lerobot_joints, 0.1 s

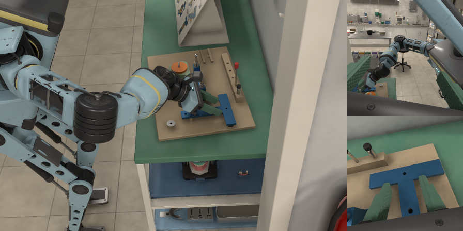R joints 122 47 -116 114 25 -54 -88, 611 -209 46, 79 8 -61, 10 -99 0, 46. L joints 87 38 -1 111 -47 82 -26, 371 193 449, -14 -99 -7, -97 15 -18, 110. Torso joints 408. Camera 514 -1193 990, -3 71 -70, 100 -3 -6
{"right_j1.pos": 122.0, "right_j2.pos": 46.8, "right_j3.pos": -116.4, "right_j4.pos": 113.9, "right_j5.pos": 25.5, "right_j6.pos": -54.5, "right_j7.pos": -87.9, "right_grip.pos": 41, "left_j1.pos": 86.6, "left_j2.pos": 37.6, "left_j3.pos": -1.3, "left_j4.pos": 111.2, "left_j5.pos": -47.5, "left_j6.pos": 82.2, "left_j7.pos": -25.7, "left_grip.pos": 100, "t1.pos": 408.2}

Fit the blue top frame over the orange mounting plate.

{"right_j1.pos": 120.7, "right_j2.pos": 46.6, "right_j3.pos": -116.5, "right_j4.pos": 113.3, "right_j5.pos": 24.1, "right_j6.pos": -54.2, "right_j7.pos": -87.2, "right_grip.pos": 41, "left_j1.pos": 86.6, "left_j2.pos": 37.6, "left_j3.pos": -1.3, "left_j4.pos": 111.2, "left_j5.pos": -47.5, "left_j6.pos": 82.2, "left_j7.pos": -25.7, "left_grip.pos": 100, "t1.pos": 408.2}
